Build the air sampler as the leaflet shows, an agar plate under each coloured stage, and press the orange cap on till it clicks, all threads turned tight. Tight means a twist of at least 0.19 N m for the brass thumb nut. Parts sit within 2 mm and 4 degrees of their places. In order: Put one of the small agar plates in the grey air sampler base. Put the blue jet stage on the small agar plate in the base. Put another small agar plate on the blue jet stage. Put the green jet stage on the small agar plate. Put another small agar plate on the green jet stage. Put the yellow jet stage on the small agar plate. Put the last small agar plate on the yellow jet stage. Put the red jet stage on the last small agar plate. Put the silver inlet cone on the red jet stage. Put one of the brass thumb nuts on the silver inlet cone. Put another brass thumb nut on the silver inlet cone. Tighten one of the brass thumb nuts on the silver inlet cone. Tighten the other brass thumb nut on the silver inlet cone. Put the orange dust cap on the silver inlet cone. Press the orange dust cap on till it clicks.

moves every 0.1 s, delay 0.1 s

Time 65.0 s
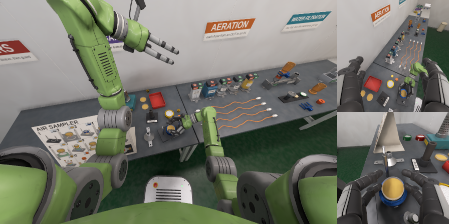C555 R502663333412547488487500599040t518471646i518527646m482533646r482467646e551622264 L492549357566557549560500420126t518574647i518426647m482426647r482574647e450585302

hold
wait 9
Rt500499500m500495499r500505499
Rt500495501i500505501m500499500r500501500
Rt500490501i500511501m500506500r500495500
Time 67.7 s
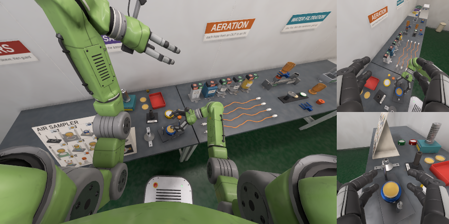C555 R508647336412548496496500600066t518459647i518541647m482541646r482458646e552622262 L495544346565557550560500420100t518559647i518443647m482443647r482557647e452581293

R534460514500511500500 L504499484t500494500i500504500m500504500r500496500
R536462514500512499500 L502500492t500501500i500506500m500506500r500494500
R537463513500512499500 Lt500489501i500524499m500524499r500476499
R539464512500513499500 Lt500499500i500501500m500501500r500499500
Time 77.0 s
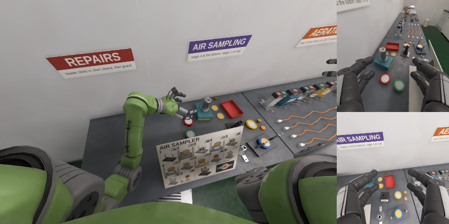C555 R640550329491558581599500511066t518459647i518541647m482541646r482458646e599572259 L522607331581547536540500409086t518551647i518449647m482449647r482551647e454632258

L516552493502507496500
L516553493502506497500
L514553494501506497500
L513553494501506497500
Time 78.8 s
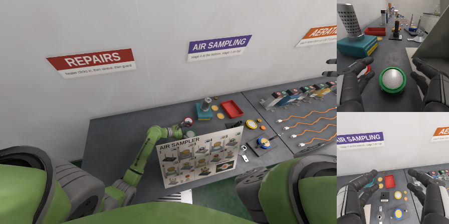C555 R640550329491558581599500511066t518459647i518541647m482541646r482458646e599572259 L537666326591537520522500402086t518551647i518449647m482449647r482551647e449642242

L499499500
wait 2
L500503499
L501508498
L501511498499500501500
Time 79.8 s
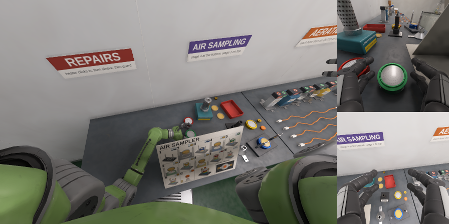C555 R640550329491558581599500511066t518459647i518541647m482541646r482458646e599572259 L537671326590538520522500402079t518546647i518451647m482451647r482549647e450642243

Li500512500m500512500r500488500
L499500499t500496500i500510500m500499500r500501500
Lt500496500i500505500m500499500r500501500
Lt500495500i500504500
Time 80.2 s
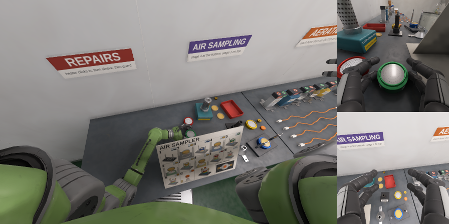C555 R640550329491558581599500511066t518459647i518541647m482541646r482458646e599572259 L538672326590538520522500402057t518537647i518464647m482458647r482542647e450642243

Lt500499499i500503499m500504499r500496499
Lt500498499i500506499m500507499r500493499
hold
Lt500497500i500505500m500508500r500492500
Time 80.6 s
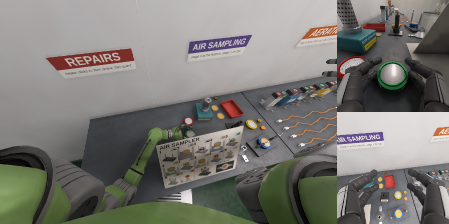C555 R640550329491558581599500511066t518459647i518541647m482541646r482458646e599572259 L538673326590538520522500402048t518533646i518469646m482458646r482542647e450642243

Lt500497500i500503500
hold
hold
L499492499
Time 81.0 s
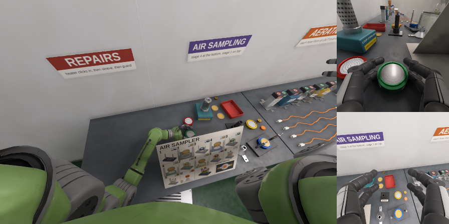C555 R640550329491558581599500511066t518459647i518541647m482541646r482458646e599572259 L537672326590538520522500402041t518530646i518473646m482458647r482541647e450642243

L499485499
L498475499
L497467498
L495459496
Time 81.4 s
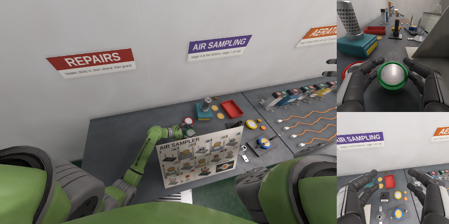C555 R640550329491558581599500511066t518459647i518541647m482541646r482458646e599572259 L537665326590538520522500402040t518530646i518474646m482458647r482541647e449642242

L493452495m500508499
L492448493
L492447492
L492446492
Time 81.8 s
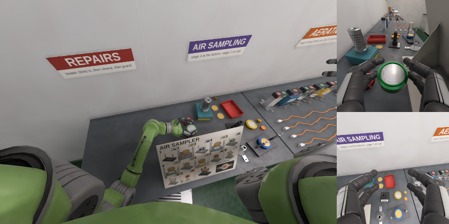C555 R640550329491558581599500511066t518459647i518541647m482541646r482458646e599572259 L534644324590538520522500402040t518530646i518474646m482458647r482541647e449640242

L492446492r500492499
L493447492
L493447491
L494446491
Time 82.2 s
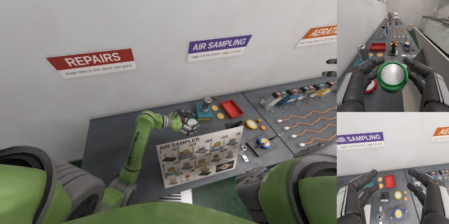C555 R640550329491558581599500511066t518459647i518541647m482541646r482458646e599572259 L531622320590538520522500402040t518530646i518474646m482458647r482541647e450637245

L495445491
L496446491
L498446491
L499446492
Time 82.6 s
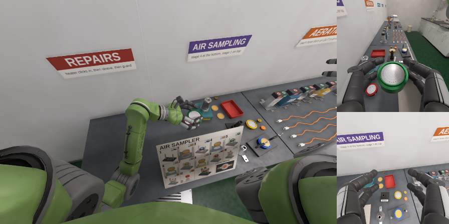C555 R640550329491558581599500511066t518459647i518541647m482541646r482458646e599572259 L530598317590538520522500402040t518530646i518474646m482458647r482541647e454632254

L500446492
L502445492
L503446492
L505446492
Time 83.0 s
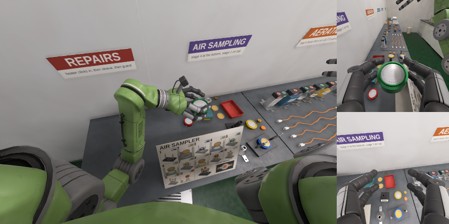C555 R640550329491558581599500511066t518459647i518541647m482541646r482458646e599572259 L531575314590538520522500402040t518530646i518474646m482458647r482541647e459621266

L506446492
L508446493
L509447493
L511449494
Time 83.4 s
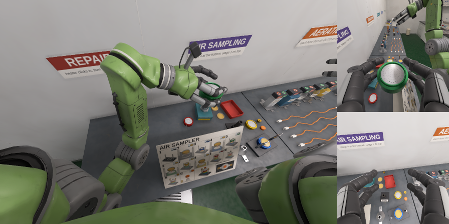C555 R640550329491558581599500511066t518459647i518541647m482541646r482458646e599572259 L534552311590538520522499402040t518530646i518474646m482458647r482541647e465604276

L511453494501500499500
L510460495
L508468496
L506475496
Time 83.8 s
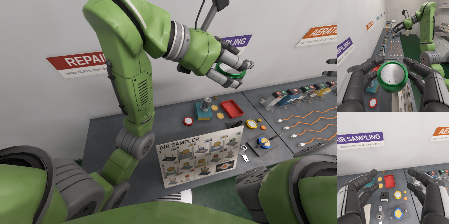C555 R640550329491558581599500511066t518459647i518541647m482541646r482458646e599572259 L539534309590538520521500402040t518530646i518474646m482458647r482541647e472586281

L504480497
L502489498
hold
Le514504521
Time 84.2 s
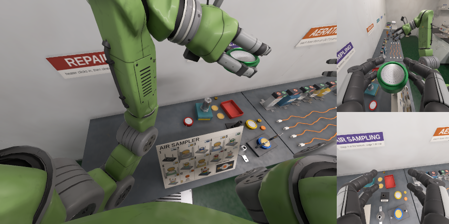C555 R640550329491558581599500511066t518459647i518541647m482541646r482458646e599572259 L541527309590538520522500402040t518530646i518474646m482458647r482541647e475578282

Le515504521
hold
Le514503521
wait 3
B500498500
B500492500
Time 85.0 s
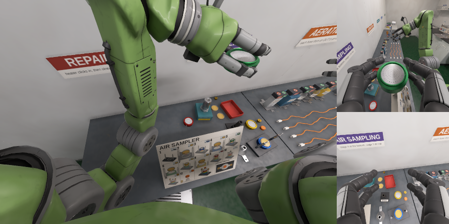C555 R640550329491558581599500511066t518459647i518541647m482541646r482458646e599572259 L541527309591537520522500402040t518530646i518474646m482458647r482541647e475579282

B500484500
L502500498 B499475500
B499467500
B499460500
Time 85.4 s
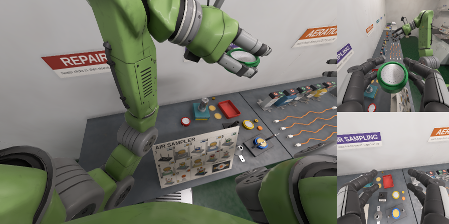C555 R641549329492558581599499511066t518459647i518541647m482541646r482458646e599572259 L542527309591537520522500402040t518530646i518474646m482458647r482541647e475579282

B499455500
B498450500
B498447500
B498445499
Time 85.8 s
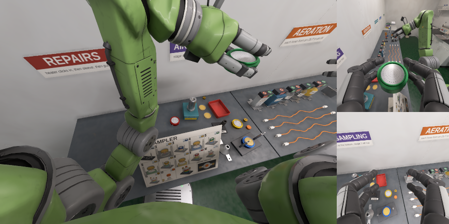C555 R640550329491558581599500511066t518459647i518541647m482541646r482458646e596572259 L542528309591537520522500402040t518530646i518474646m482458647r482541647e472579282

B498444499
B498445500
B499446500
B499449500
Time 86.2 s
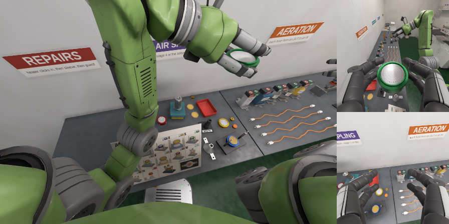C555 R640550329491558581599500511066t518459647i518541647m482541646r482458646e596572259 L541528309590538520522500402040t518530646i518474646m482458647r482541647e472579282

B499453500
B499458500
B499465500
B499473500
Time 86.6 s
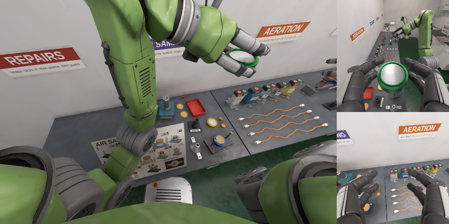C555 R640550329491558581599500511066t518459647i518541647m482541646r482458646e596572259 L541528309590538520522500402040t518530646i518474646m482458647r482541647e472579282

B499480500
B500489500
hold
hold
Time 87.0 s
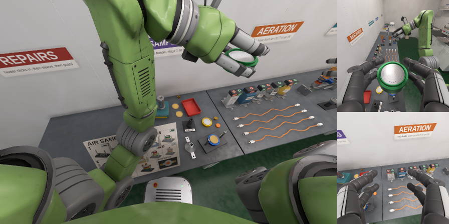C555 R639550329491557581599500511066t518459647i518541647m482541646r482458646e597572260 L541528309590538520522500402040t518530646i518474646m482458647r482541647e473579282

hold
hold
hold
hold
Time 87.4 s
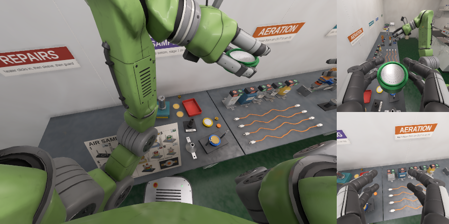C555 R640549329491558581599500511066t518459647i518541647m482541646r482458646e600572259 L541527309591537520522500402040t518530646i518474646m482458647r482541647e475579282

hold
hold
hold
hold
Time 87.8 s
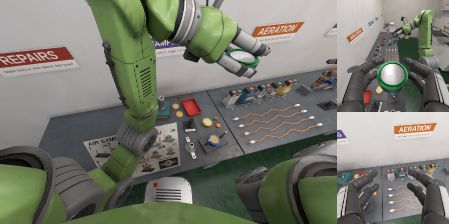C555 R640550329491558581599500511066t518459647i518541647m482541646r482458646e599572259 L541528309590538520522500402040t518530646i518474646m482458647r482541647e474579282

hold
hold
hold
hold
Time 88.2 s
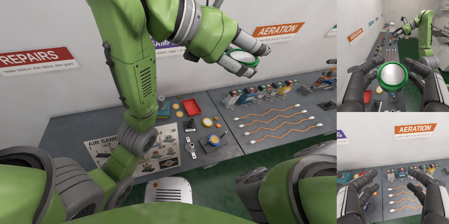C555 R640550329491558581599500511066t518459647i518541647m482541646r482458646e599572259 L541528309591537520522500402040t518530646i518474646m482458647r482541647e475579282

hold
hold
L500506499
L504515499500499500500
L507522500500498500500
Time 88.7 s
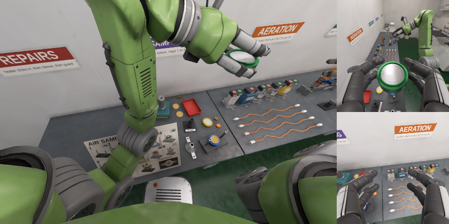C555 R640550329491558581599500511066t518459647i518541647m482541646r482458646e599572259 L542529309591537520522500402040t518530646i518474646m482458647r482541647e475580281

L508527500500498500500
L510536500500497500500
L513543500500496500500
L514547501500495500500
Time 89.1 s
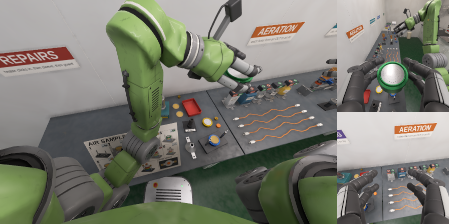C555 R640550329491558581599500511066t518459647i518541647m482541646r482458646e599572259 L546541310590537523525500403040t518530646i518474646m482458647r482541647e476591278

L514548501500494500500
L515550501500494500500
L515551501500494500500
L514549501500493500500
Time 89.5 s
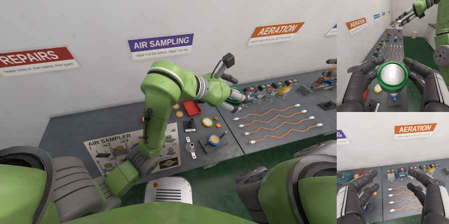C555 R640550329491558581599500511066t518459647i518541647m482541646r482458646e599572259 L553562311588537531533500406040t518530646i518474646m482458647r482541647e475609269

L514550501500492500500
L513550500500492500500
L513551500500492500500
L513550501500492500500
